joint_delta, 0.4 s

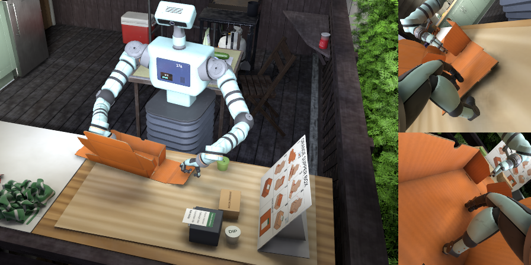R joints 59 18 -32 57 109 -99 -39, 538 -39 22, 1 3 -100, -17 99 2, 81, tips 13 -6 103, 18 89 104, 3 89 105. L joints 44 49 -28 69 131 -101 -47, 508 281 27, 0 -9 -100, 0 100 -9, 22, tips 14 -15 90, 13 -64 92, 5 -36 63. Torso joints 304. Base. Camera 1875 839 1263, -77 -30 -56, -38 92 4

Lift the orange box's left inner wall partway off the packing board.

R501493493484489502495500t503500500i500500500m500503501 L489465499501471534487501t499501500i500500500m499500500 B500500500
